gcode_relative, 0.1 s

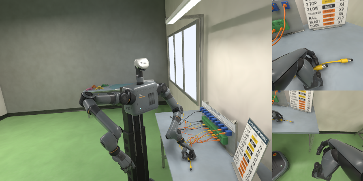R 424 -449 194, -38 17 -91, 89 34 -31, 12, tips 18 26 107, 26 66 109, 6 44 75, -13 40 67. L 465 88 0, 22 -40 -89, -62 -76 19, 10, tips 17 -28 108, 26 -65 108, 6 -44 75, -13 -40 67. Base. Camera 1197 -892 849, -79 58 -22, 60 79 -9

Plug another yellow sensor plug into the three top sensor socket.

T1 G91 G1 X0.0 Y0.0 Z0.0 A0.0 B0.0 C0.0 S12.5
T2 G91 G1 X0.5 Y-0.4 Z0.1 A0.1 B-0.1 C-0.2 S5.0
T2 M100 (index) -0.1 1.5 -0.2
